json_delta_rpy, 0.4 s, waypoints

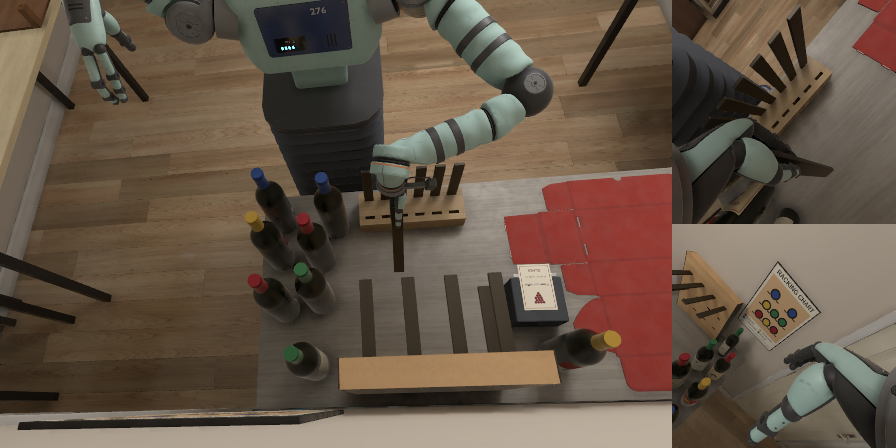R 329 -237 687, 0 0 -100, 100 0 0, 81, tips 13 -10 103, 18 89 104, 3 90 105. L 406 171 223, 66 -1 -76, 76 -1 66, 5, tips 13 -30 105, 18 -46 106, 3 -48 105. Base. Camera 797 129 1140, -39 -10 -91, 2 99 -12

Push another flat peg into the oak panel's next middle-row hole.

{"right": {"position": {"x": -0.1, "y": -0.1, "z": 0.0}, "rotation": {"roll": -0.1, "pitch": 0.0, "yaw": 0.0}}, "left": {"position": {"x": 49.6, "y": 36.4, "z": -5.4}, "rotation": {"roll": 0.1, "pitch": -28.6, "yaw": -0.1}, "grip": 0.00, "thumb": {"thumb_x": 0.4, "thumb_y": -6.8, "thumb_z": -2.2}, "index": {"index_x": -0.5, "index_y": 4.5, "index_z": -1.5}, "middle": {"middle_x": 0.1, "middle_y": 1.8, "middle_z": -0.7}}, "base": {"forward": 0.0, "left": -0.2, "turn_left": 0.0}}
